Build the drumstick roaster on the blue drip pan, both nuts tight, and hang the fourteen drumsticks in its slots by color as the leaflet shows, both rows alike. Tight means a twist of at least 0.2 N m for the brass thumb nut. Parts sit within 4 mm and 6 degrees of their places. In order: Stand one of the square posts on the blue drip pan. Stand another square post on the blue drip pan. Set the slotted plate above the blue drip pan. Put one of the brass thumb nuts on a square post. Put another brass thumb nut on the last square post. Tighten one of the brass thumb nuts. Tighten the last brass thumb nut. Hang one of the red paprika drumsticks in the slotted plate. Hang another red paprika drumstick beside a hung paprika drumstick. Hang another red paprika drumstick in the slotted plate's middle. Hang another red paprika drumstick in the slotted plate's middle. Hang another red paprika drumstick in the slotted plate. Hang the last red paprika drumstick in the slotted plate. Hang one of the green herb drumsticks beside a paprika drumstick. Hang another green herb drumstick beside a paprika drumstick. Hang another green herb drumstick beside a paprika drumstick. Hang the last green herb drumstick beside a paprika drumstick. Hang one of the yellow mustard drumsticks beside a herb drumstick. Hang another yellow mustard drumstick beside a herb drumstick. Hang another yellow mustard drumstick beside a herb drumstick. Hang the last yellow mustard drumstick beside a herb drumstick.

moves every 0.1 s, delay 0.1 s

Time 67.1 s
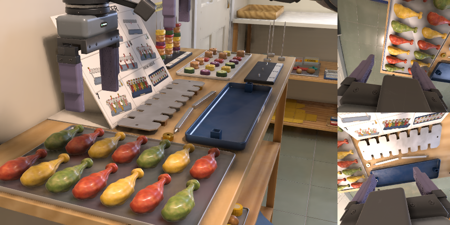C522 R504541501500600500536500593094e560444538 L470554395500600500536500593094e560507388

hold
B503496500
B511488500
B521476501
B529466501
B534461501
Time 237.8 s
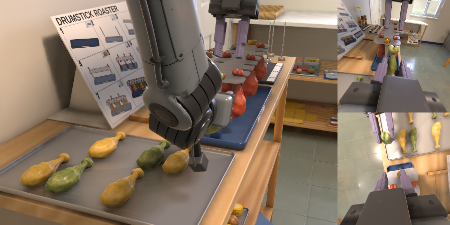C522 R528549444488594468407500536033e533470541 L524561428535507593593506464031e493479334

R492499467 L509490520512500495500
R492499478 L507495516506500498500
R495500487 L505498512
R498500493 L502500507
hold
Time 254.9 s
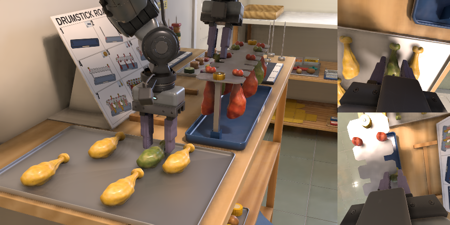C522 R530560489488594468407500536021e571460571 L494596434500600500592500460040e472482376

R504502499 L500507501
R502502500 L500505500
hold
hold
hold
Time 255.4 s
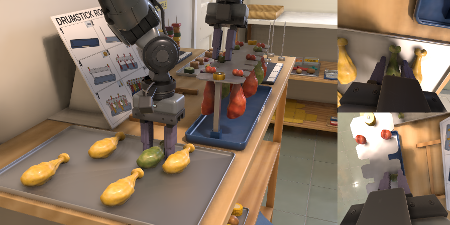C522 R531561488488594468407500536021e571461571 L494598434500600500592500460040e472483377

R500500500500500500512 L500500500500500500496
hold
L500500500500500500496
L499500500500500500496
L499500500500500500496
L500500500
L500500500500500500496
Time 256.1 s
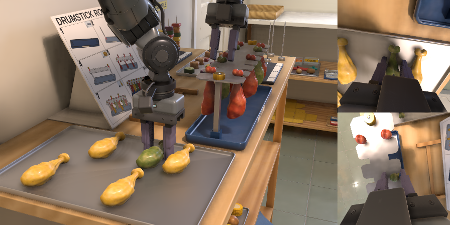C522 R531561488488594468407500536033e571461571 L494598434500600500592500460035e472483377

hold
L500500500500500500496
hold
L500500500500500500496
L500500500500500500505
R500498500 L500497500
R500495500 L500492500
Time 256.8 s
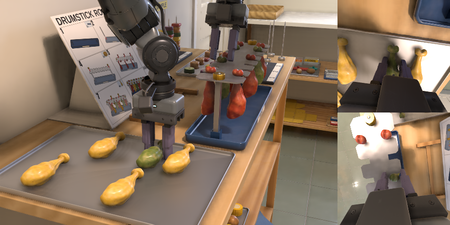C522 R531560488488594468407500536033e571461571 L494598434500600500592500460032e472483377

R500492500 L501484500e493492497
R500487499 L502477500502500499500e491488491
R499486493 L505475501508500497500
R498488484 L511477499515500494500
R498491474e479505491 L516480498521500491500
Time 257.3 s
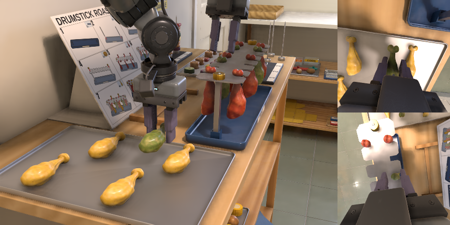C522 R531553483488594468407500536033e569459571 L498585434506598517592501460032e469476366

R498494468e472509486 L520483499526500489500
R498496464e469513482 L521483500529500489500
R498497462 L521482499529500489500
R497496463 L520481499530500489500
R497496464 L520481499530500490500
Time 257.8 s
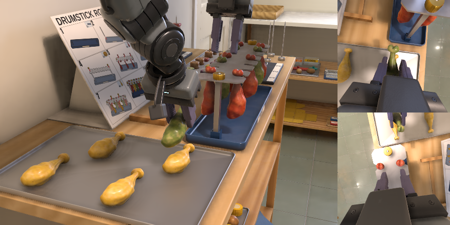C522 R529551463488594468407500536033e553466560 L509575434525573564592503461032e477470341

R498497463 L520480497530500490500
R497497463 L520480496529500489500
R497496463e472510468 L519480495529500489500
R497497465e474508467 L519479496529500489500
R497497468e479507469 L519479496528500489500
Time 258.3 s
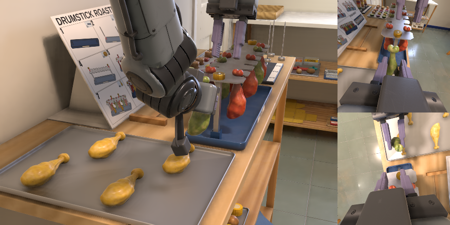C522 R528549445488594468407500536033e538473542 L519565432534528590593505463032e487475335

R496498473e484506473 L518481497526500490500
R496499479e488504479 L516486501520500493500
R495499483 L513491508513500495500
R495500488 L509495511506499497500
R496500492 L505498510502499499500
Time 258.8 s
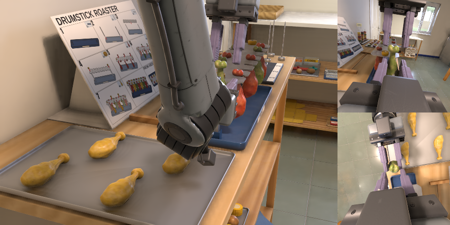C522 R526549433488594468407500536033e531475531 L526558434535494593593505465032e496485338

R498500495 L503500506
hold
hold
L500500500
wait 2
R499500500500500500496
hold
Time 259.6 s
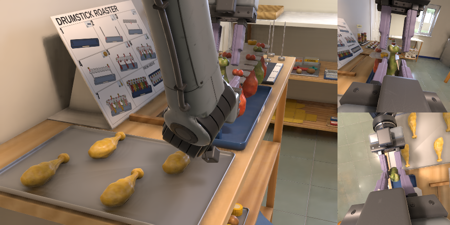C522 R525549432488594468407500536033e531476529 L527558436535494593594505465032e496486339

R499500500500500500496
R500500500500500500496
hold
hold
hold
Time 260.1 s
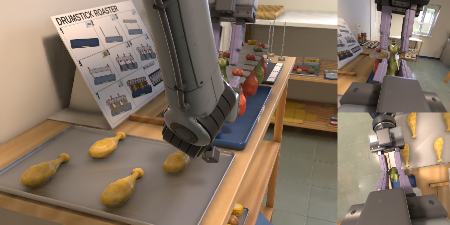C522 R525549432488594468407500536024e531476529 L527558436535494593594505465032e496486339

R500500500500500500496
hold
R500500500500500500496
hold
R500500500500500500496
R500500500500500500505 L500500500500500500514
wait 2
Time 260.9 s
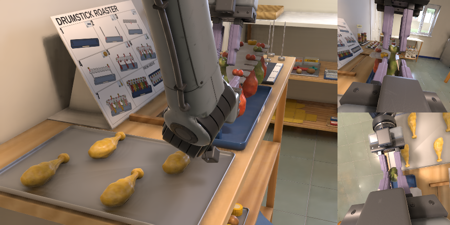C522 R525549432488594468407500536020e531476529 L527558436535494593594505465042e496486339

hold
hold
R501500502 L498500495
R503500506 L495501490
R508501510 L488504484496500501500
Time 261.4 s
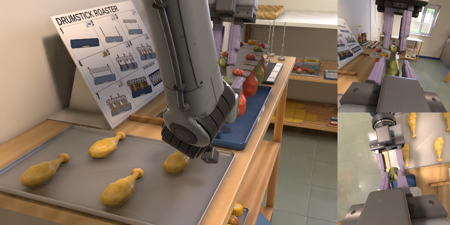C522 R526549433488594468407500536021e531476531 L526558433535494593594505465045e496485338

R514502513 L479506481492500503500
R523505511 L466510484485500506500e477473491
R531508511 L457515490477501508500
R533509514 L449517494472500510500
R531509519e522503523 L448518495470500511500
